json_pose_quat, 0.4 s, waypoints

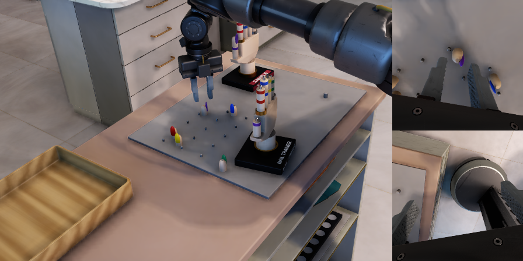R 400 -221 260, 0 0 -100, -68 -73 0, 110. L 652 310 71, 0 0 -100, -28 -96 0, 29. Camera -331 851 708, 74 -38 -56, -51 -86 -8
{"right": {"position": [0.400, -0.221, 0.260], "rotation": [0.000, -0.931, 0.365, 0.000], "gripper": 0.110}, "left": {"position": [0.652, 0.310, 0.071], "rotation": [0.002, -0.990, 0.141, 0.003], "gripper": 0.029}}

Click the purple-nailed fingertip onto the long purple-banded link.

{"left": {"position": [0.653, 0.309, 0.029], "rotation": [0.001, -0.988, 0.152, 0.002]}}
